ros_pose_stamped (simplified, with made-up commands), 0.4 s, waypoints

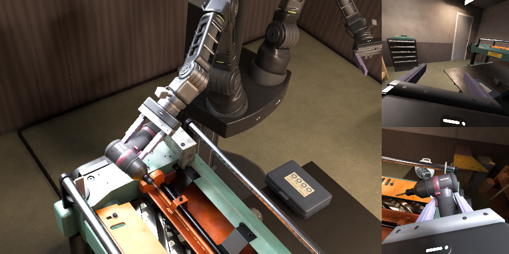R 163 -758 244, -12 -80 -59, -97 -5 25, 54. L 457 275 128, 76 -63 -14, -65 -75 -15, 110. Camera 858 -1438 1269, -43 58 -69, 76 64 7
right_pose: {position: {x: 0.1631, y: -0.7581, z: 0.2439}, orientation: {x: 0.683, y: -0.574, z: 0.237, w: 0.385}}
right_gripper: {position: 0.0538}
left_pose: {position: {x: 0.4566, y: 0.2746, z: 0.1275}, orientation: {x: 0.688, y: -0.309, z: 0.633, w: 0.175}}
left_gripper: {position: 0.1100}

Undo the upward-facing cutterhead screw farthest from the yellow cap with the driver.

right_pose: {position: {x: 0.1656, y: -0.7644, z: 0.2678}, orientation: {x: 0.713, y: -0.467, z: 0.257, w: 0.455}}
right_gripper: {position: 0.0446}
left_pose: {position: {x: 0.4566, y: 0.2755, z: 0.1272}, orientation: {x: 0.687, y: -0.308, z: 0.634, w: 0.176}}
